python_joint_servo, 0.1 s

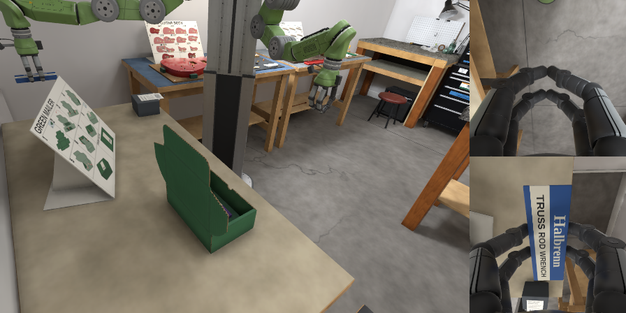R joints 68 54 23 17 142 114 -148, 307 -772 209, 0 0 -100, -75 -66 0, 42, tips 18 -28 146, 18 30 146, -18 29 146, -18 -29 146. L joints 30 -36 95 57 68 -157 -12, 387 372 244, 0 0 -100, -65 76 0, 0, tips 19 5 146, 18 -8 146, -18 -9 146, -18 4 146. Torso joints 797. Base. Camera 1330 77 611, -83 0 -56, -6 99 9
right.servo_j([1.194, 0.939, 0.400, 0.294, 2.480, 1.998, -2.576])
right.gripper.move(0.042)
right.move_thumb(0.018, -0.028, 0.146)
right.move_index(0.018, 0.030, 0.146)
right.move_middle(-0.018, 0.029, 0.146)
right.move_ring(-0.018, -0.029, 0.146)
left.servo_j([0.525, -0.625, 1.660, 0.992, 1.185, -2.741, -0.201])
left.gripper.move(0.000)
left.move_thumb(0.019, 0.005, 0.146)
left.move_index(0.018, -0.008, 0.146)
left.move_middle(-0.018, -0.009, 0.146)
left.move_ring(-0.018, 0.004, 0.146)
torso.move(0.797)
base.move(0.000, 0.000, 0.000)

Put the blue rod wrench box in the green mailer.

right.servo_j([1.190, 0.914, 0.433, 0.299, 2.469, 2.015, -2.580])
right.gripper.move(0.027)
right.move_thumb(0.018, 0.004, 0.132)
right.move_index(0.018, -0.017, 0.122)
right.move_middle(-0.018, -0.017, 0.122)
right.move_ring(-0.018, 0.016, 0.123)
left.servo_j([0.533, -0.608, 1.650, 0.981, 1.186, -2.740, -0.208])
left.move_thumb(0.019, 0.003, 0.145)
left.move_index(0.018, -0.004, 0.144)
left.move_middle(-0.018, -0.005, 0.144)
left.move_ring(-0.018, 0.002, 0.144)
base.move(0.007, 0.014, -0.022)
